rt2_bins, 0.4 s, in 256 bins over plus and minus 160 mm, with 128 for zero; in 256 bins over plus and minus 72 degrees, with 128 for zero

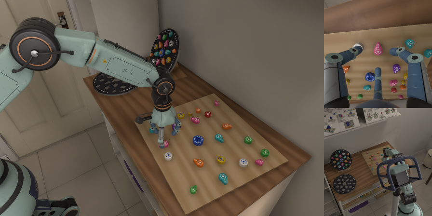R 546 -170 71, -1 0 -100, 69 72 -1, 69, tips 0 -49 146, 34 20 147, -34 20 147. Base. Camera 241 -664 721, 39 64 -66, 83 -56 -5

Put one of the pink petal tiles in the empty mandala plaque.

0 130 129 114 128 128 127 178 128 141 128 124 125 128 132 125 128 128 128 128
